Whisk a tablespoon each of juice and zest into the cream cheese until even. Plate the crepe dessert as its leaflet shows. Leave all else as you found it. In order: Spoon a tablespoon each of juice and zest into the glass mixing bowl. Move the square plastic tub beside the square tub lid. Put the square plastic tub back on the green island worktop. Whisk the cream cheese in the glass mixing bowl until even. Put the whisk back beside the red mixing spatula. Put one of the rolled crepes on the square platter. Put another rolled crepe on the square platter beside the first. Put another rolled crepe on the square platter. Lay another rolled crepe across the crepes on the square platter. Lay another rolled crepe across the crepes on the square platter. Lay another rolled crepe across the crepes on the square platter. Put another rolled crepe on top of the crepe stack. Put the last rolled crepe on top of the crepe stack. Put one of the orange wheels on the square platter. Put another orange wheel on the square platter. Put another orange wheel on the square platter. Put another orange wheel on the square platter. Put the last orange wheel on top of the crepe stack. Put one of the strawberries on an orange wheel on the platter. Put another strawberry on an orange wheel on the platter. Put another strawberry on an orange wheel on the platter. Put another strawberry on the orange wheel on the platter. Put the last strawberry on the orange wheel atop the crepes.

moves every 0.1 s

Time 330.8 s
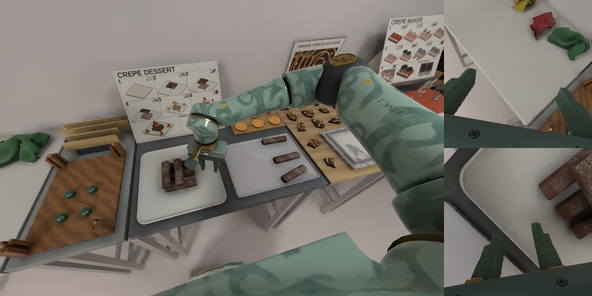C550 R493621326499600500403499525035e562541324 L331548239438564545558500581102e389556161 E485550

R567498499500522499500
R566498499500522499500
R567498499499522499500
R566497500499522499500
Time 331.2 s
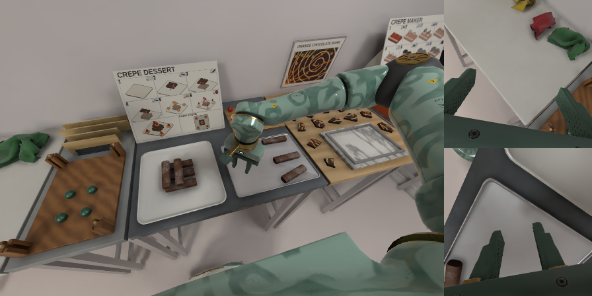C550 R517620326499600501413499550038e589539318 L331548239438564545558500581102e389556161 E485550

R566497499499522499500
R567498499500522499504
R565498499500521499500
R562498500499521500500
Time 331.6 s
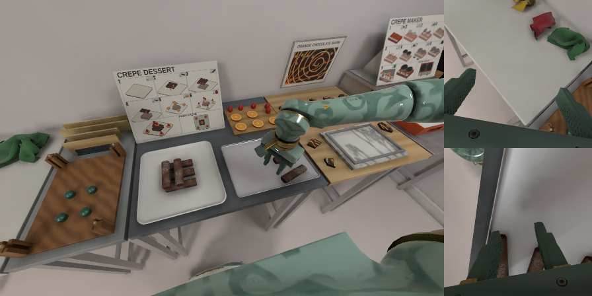C550 R548619325500600500436500577042e613539302 L331548239438564545558500581102e389556161 E485550

R552498500499517500500
R539499499500513499500
R521500499500507499500
R507500500
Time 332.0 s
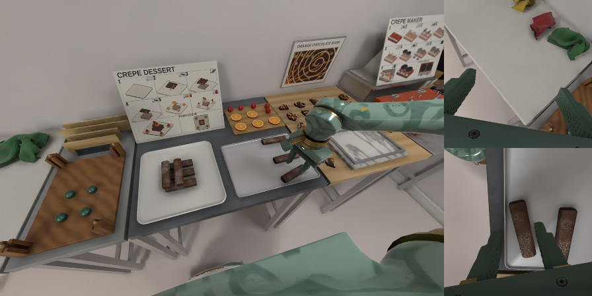C550 R564618325499600500451500587042e624540289 L331548239438564545558500581102e388556161 E485550

hold
hold
hold
hold
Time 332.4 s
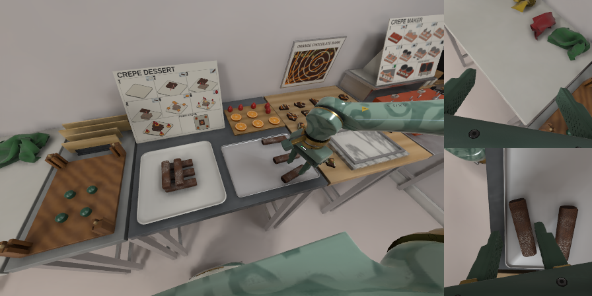C550 R565618325499600500452500588042e624540289 L331548239438564545558500581102e389556161 E485550

hold
hold
hold
hold
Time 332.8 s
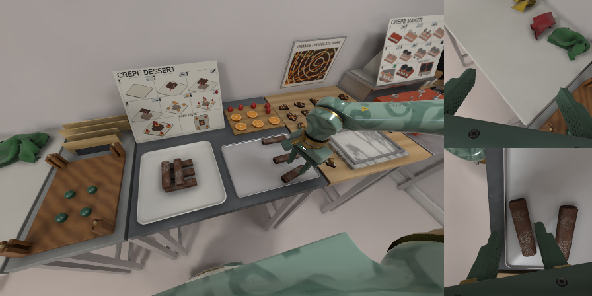C550 R565618325500600500452500588042e624540289 L331548239438564545558500581102e389556161 E485550

hold
hold
hold
hold
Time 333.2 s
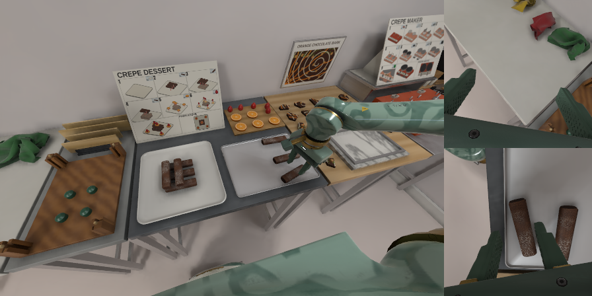C550 R565618325500600500452500588042e624540289 L331548239438564545558500581102e389556161 E485550

hold
hold
hold
hold
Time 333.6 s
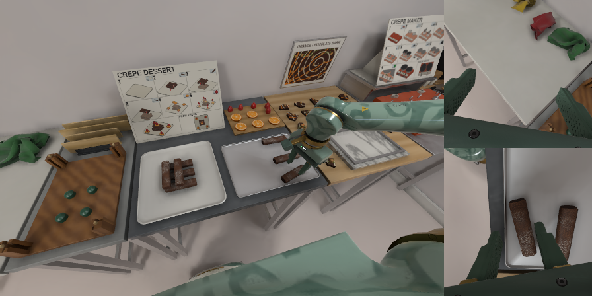C550 R565618325500600500452500588042e624540289 L331548239438564545558500581102e389556161 E485550

hold
hold
hold
hold
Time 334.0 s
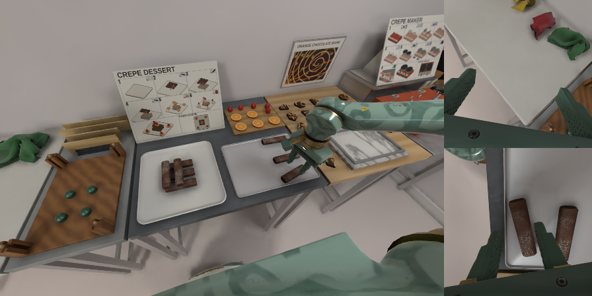C550 R565618325500600500452500588042e624540289 L331548239438564545558500581102e389556161 E485550

hold
hold
hold
hold
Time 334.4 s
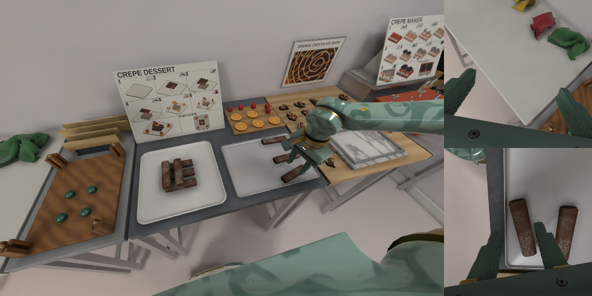C550 R565618325500600500452500588042e624540289 L331548239438564545558500581102e389556161 E485550

hold
hold
hold
hold
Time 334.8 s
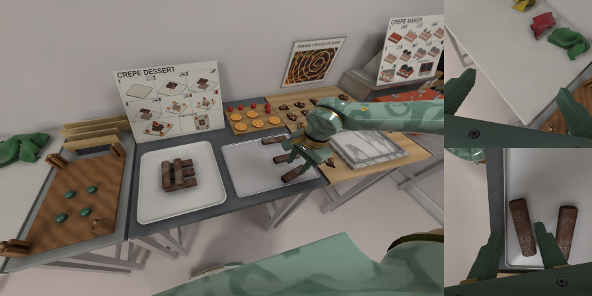C550 R565618325499600500452500588042e624540289 L331548239438564545558500581102e389556161 E485550

hold
hold
hold
hold
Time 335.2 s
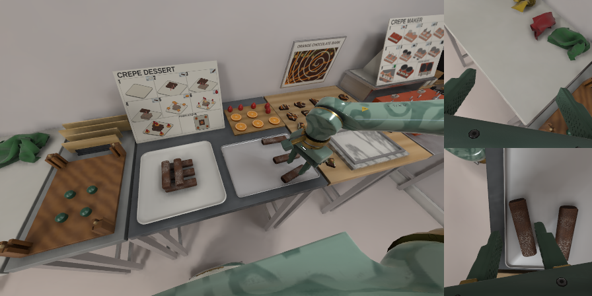C550 R565618325500600500452500588042e624540289 L331548239438564545558500581102e389556161 E485550

hold
R501501500
R506508504
R511516508500500499500
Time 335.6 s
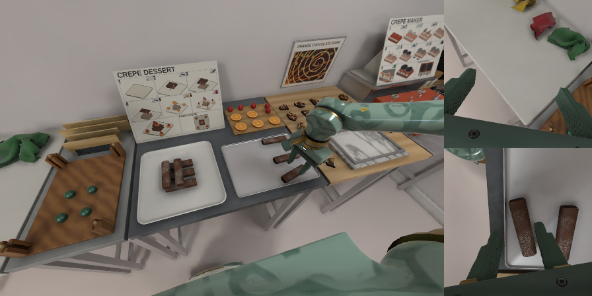C550 R565620326500600500452500587042e624541289 L331548239438564545558500581102e389556161 E485550

R514524510
R514528510
R510527507
R505524503501500500500
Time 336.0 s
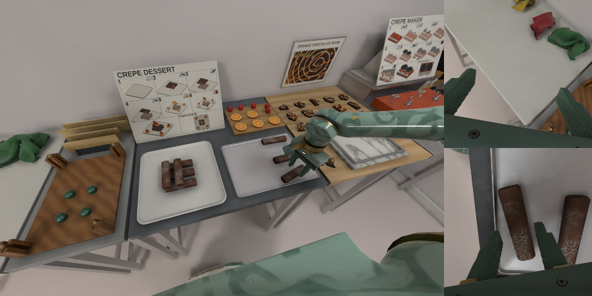C550 R571630329500600499452501587042e623543291 L331548239438564545558500581102e389556161 E485550

R501519500
R500514499
R501507500
R501502500
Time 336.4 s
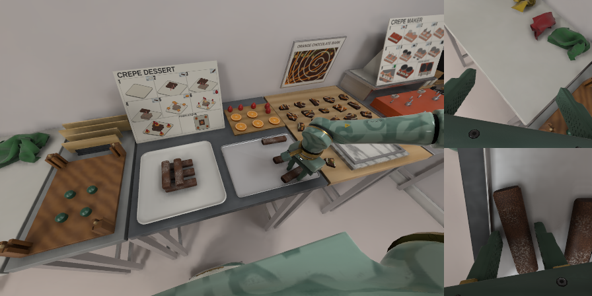C550 R571637329500600500452500588042e622546292 L331548239438564545558500581102e389556161 E485550

R500500500
R499500500500500500497
R500499500500500500496
hold
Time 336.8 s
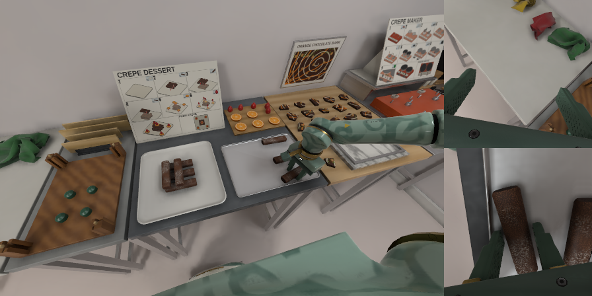C550 R571637330500600500452500588038e622546292 L331548239438564545558500581102e389556161 E485550

R500500500500500500497
hold
R500500500500500500497
hold
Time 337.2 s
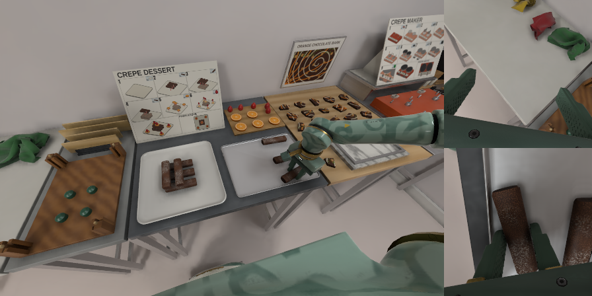C550 R571637330500600500452500588032e622546292 L331548239438564545558500581102e389556161 E485550

R500499499500500500497
hold
R500500500500500500497
hold
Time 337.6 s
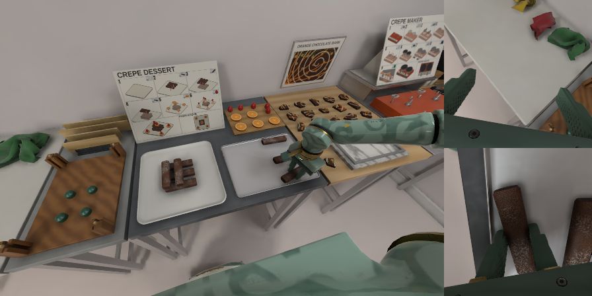C550 R571637329500600500452500588028e622546292 L331548239438564545558500581102e389556161 E485550

hold
R500498500500500500496
R500490500500500500509
R500481500
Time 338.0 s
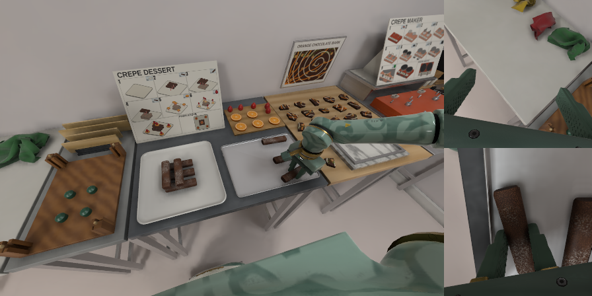C550 R571636329500600500452500588027e622545292 L331548239438564545558500581102e389556161 E485550

R500476500
R500477499
R500485500
R500494500
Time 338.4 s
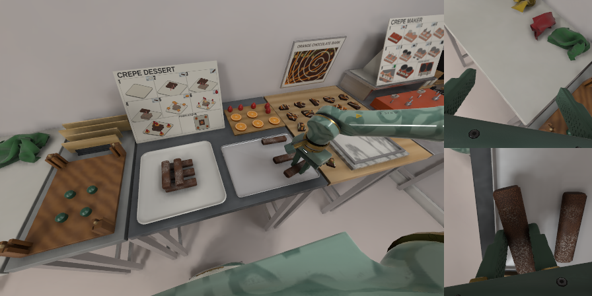C550 R571627330500600500452500588028e624543289 L331548239438564545558500581102e389556161 E485550

hold
hold
hold
hold
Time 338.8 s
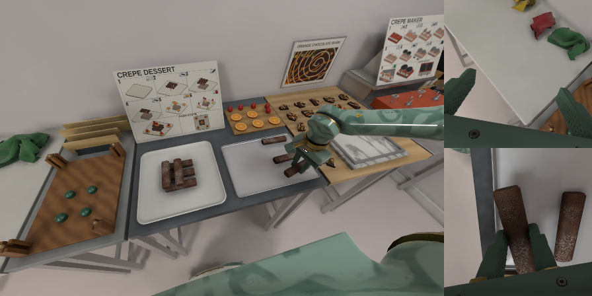C550 R571627330500600500452500588028e624543289 L331548239438564545558500581102e389556161 E485550

hold
hold
hold
hold
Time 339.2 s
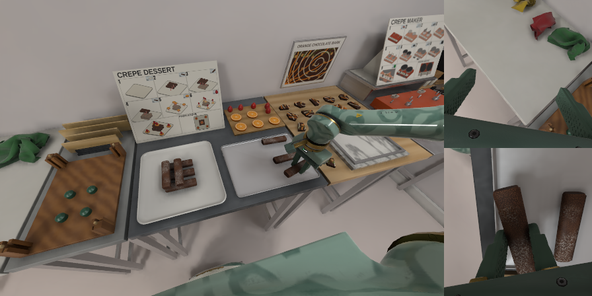C550 R571627330500600500452500588028e624543289 L331548239438564545558500581102e389556161 E485550

hold
hold
R487499500500494500500
R472498500500489500500e483496522
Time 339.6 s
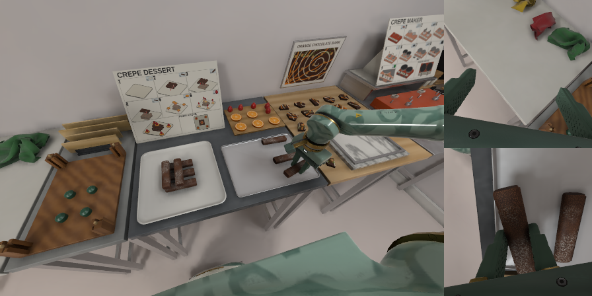C550 R569627330500600500449500586028e623543290 L331548239438564545558500581102e388556161 E485550

R454496501500482500500
R443495501500478500500
R436495500500475501500
R435496500500475501500
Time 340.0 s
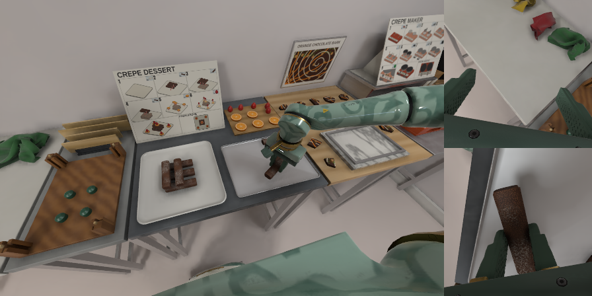C550 R551625330501600500430501571028e609541306 L331548239438564545558500581102e389556161 E485550

R434496501500474501500
R434496500500474501500
R434495500500475501500
R435495500500475501500
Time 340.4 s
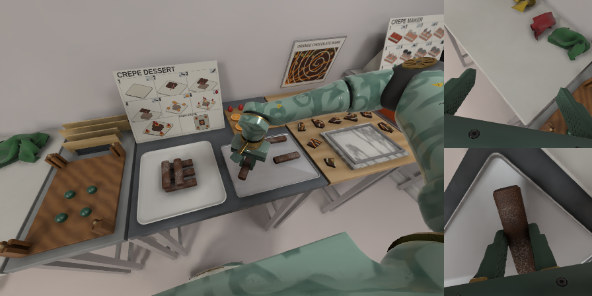C550 R520624330501600500407501536028e586541319 L331548239438564544558500581102e389555160 E485550

R435495501500475501500
R435495501500474501500
R436495501501475500500
R436496501501475501500
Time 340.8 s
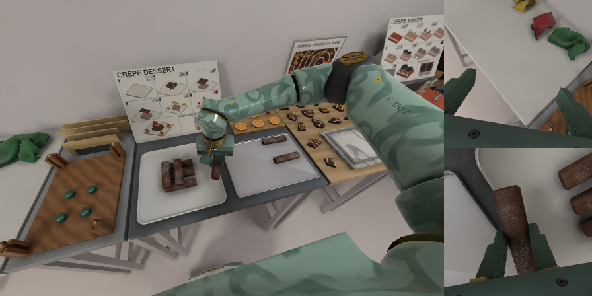C550 R493622331501600500400501500028e560540324 L331548239438564544558500581102e389555160 E485550

R442500501500478501500
R450505501500482501500
R469514501501490501500
R487521501
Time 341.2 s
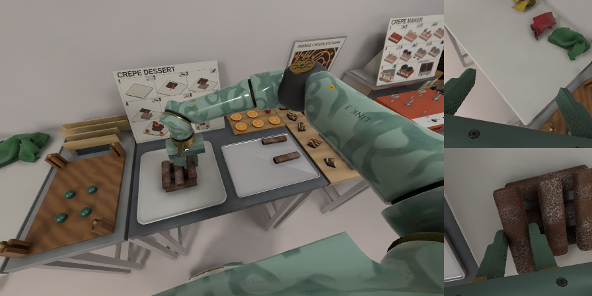C550 R473623331500600500403500476028e540543321 L331548239438564544558500581102e389555161 E485550

R498522501
R501515501500500500500
R501508501
R501502500500500500510
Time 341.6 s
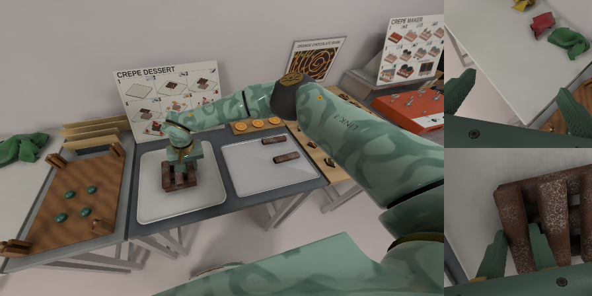C550 R471631331500600500403500474028e538548321 L331548239438564545558500581102e389556161 E485550

R501501500500501500504
hold
R500500500500500500500
hold
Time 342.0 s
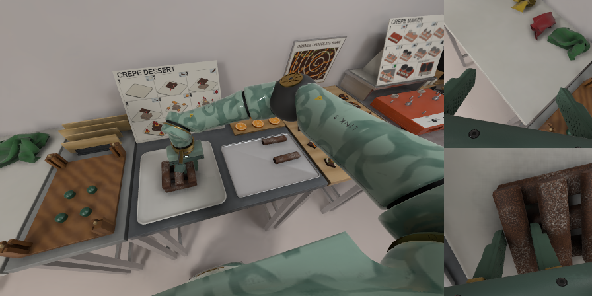C550 R471631331500600500403500475032e538548321 L331548239438564545558500581102e389556161 E485550

hold
hold
hold
hold
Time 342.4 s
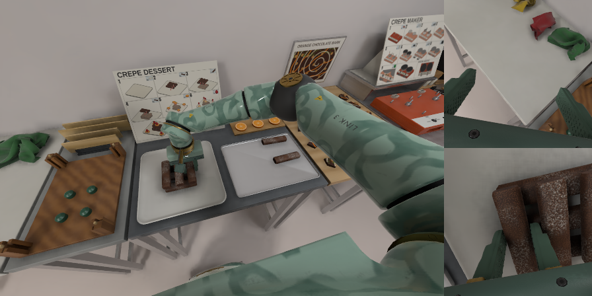C550 R471631331500600500403500475032e538548321 L331548239438564545558500581102e389556161 E485550

hold
hold
hold
hold
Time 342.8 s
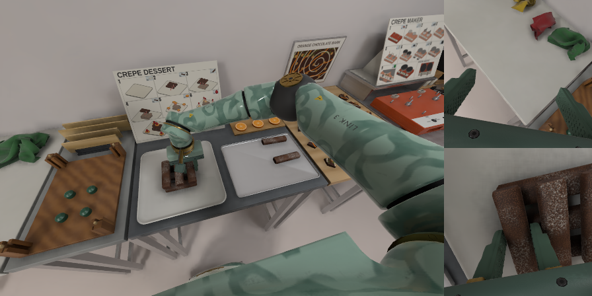C550 R471631331500600500403500475032e538548321 L331548239438564545558500581102e389556161 E485550

hold
hold
hold
hold
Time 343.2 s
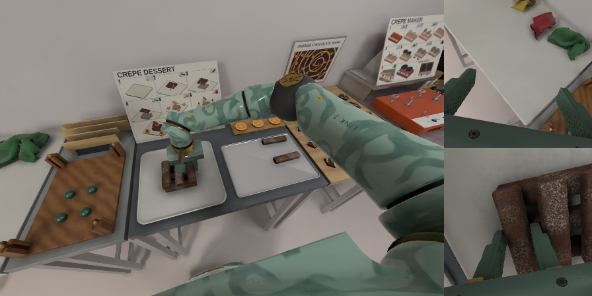C550 R471631331500600500403500475032e538548321 L331548239438564545558500581102e389556161 E485550

hold
hold
hold
R501486500
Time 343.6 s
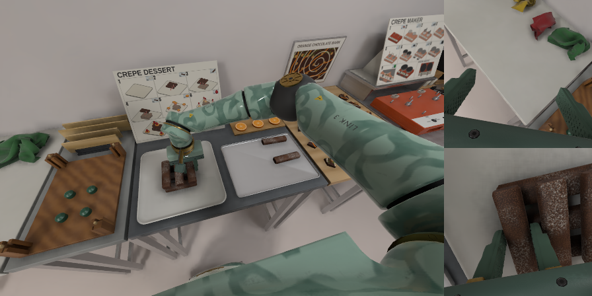C550 R471631331500600500403500475032e538548321 L331548239438564545558500581102e389556161 E485550

R505473502500502500500
R524475511500513500500
R546485520500525500503
R560493527500532500500
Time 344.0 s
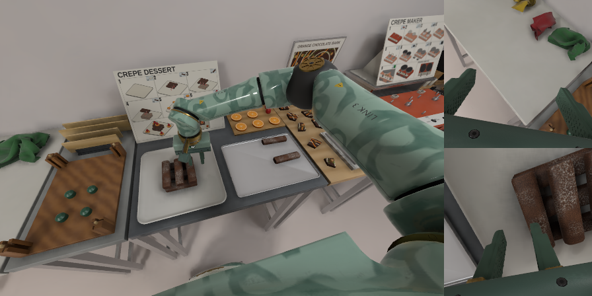C550 R478623334500600500401500486032e548542323 L331548239438564545558500581102e389556161 E485550

R563495528500533500500
R563496527500533500500
R561496527500533500503
R561497527500533499500
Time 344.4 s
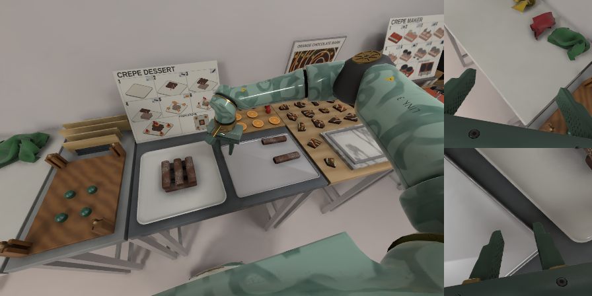C550 R507621347499600500408499539038e571540323 L331548239438564545558500581102e389556161 E485550

R562497528500534499500
R563496528500534500500
R562495528500533500503
R561496528500532499500
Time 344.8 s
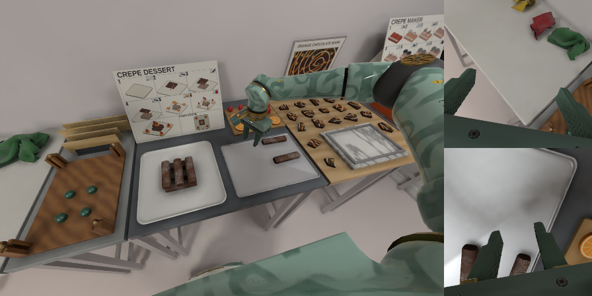C550 R533619358499600500437499578041e589540318 L331548239438564545558500581102e389556161 E485550

R558496527500532499500
R548497521500526500500
R536498516500519500500
R519499508500510499500
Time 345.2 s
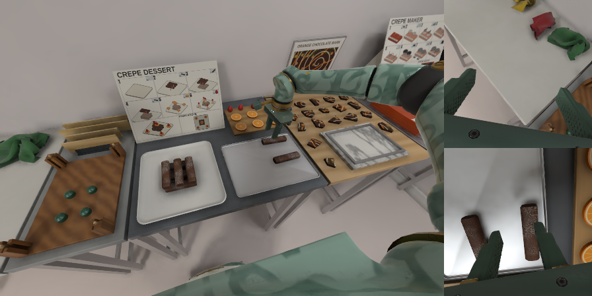C550 R553618367499600500470500596041e598540314 L331548239438564545558500581102e388556161 E485550

R506499503
hold
hold
hold
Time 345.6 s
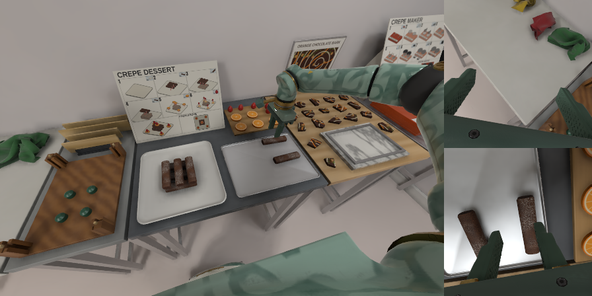C550 R555618368500600500474500596041e598540314 L331548239438564545558500581102e389556161 E485550

hold
hold
hold
hold
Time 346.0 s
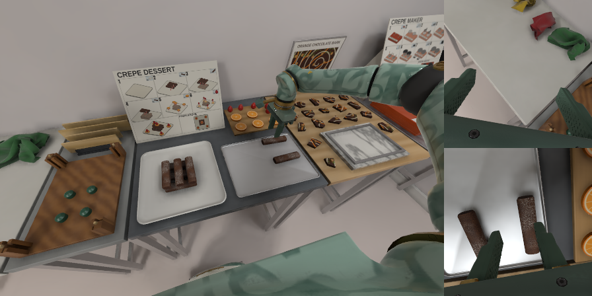C550 R555618368500600500473500596041e598540314 L331548239438564545558500581102e389556161 E485550

hold
hold
hold
hold
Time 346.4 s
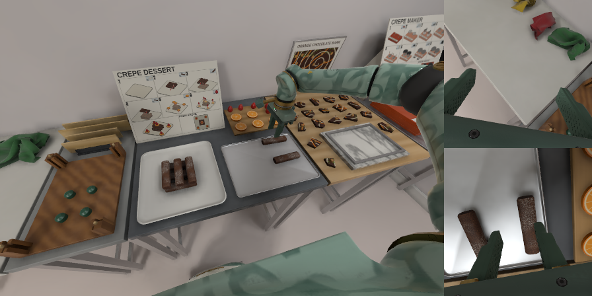C550 R555618368500600500473500596041e598540314 L331548239438564545558500581102e389556161 E485550

hold
hold
hold
hold
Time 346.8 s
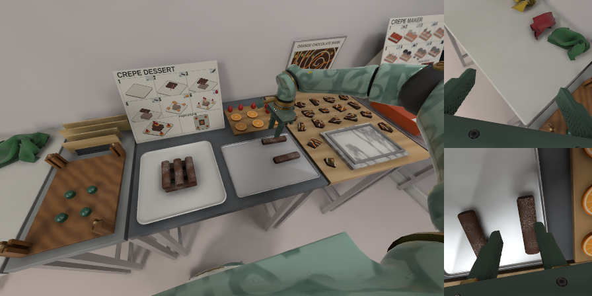C550 R555618368500600500473500596041e598540314 L331548239438564545558500581102e389556161 E485550

hold
hold
hold
hold
